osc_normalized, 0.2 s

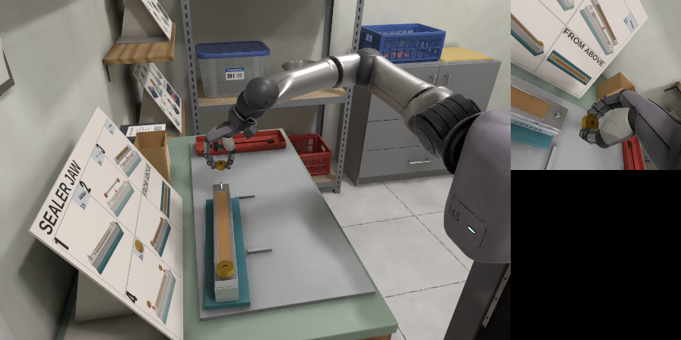R 492 -360 111, 0 0 -100, 92 -39 0, 22, tips 12 21 104, 20 55 105, 5 56 105, -8 35 49. Base. Camera 525 413 544, -13 -85 -51, -99 16 -1

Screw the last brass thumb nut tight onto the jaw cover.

[0.011, 0.132, -0.032, -0.001, -0.003, 0.076, 0.84, 0.000, 0.025, 0.000, 0.000, -0.012, 0.000, 0.000, 0.000, 0.000, 0.000, 0.007, -0.007, 0.000, 0.000, 0.000]
